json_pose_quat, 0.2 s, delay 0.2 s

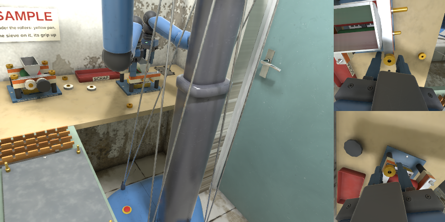R 476 -117 117, 0 0 -100, -84 -54 0, 37. L 353 28 117, 0 0 -100, -96 28 0, 37. Base. Camera -634 500 572, 70 -50 -51, -52 -85 12
{"right": {"position": [0.476, -0.117, 0.117], "rotation": [0.001, -0.876, 0.482, 0.000], "gripper": 0.037}, "left": {"position": [0.353, 0.028, 0.117], "rotation": [0.001, -0.602, 0.799, -0.002], "gripper": 0.037}, "base": [0.000, 0.000, 0.000]}

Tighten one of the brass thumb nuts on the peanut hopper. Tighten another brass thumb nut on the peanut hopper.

{"right": {"rotation": [0.000, -0.999, 0.035, 0.001]}, "left": {"position": [0.352, 0.028, 0.116], "rotation": [0.002, -0.895, 0.445, -0.001]}}
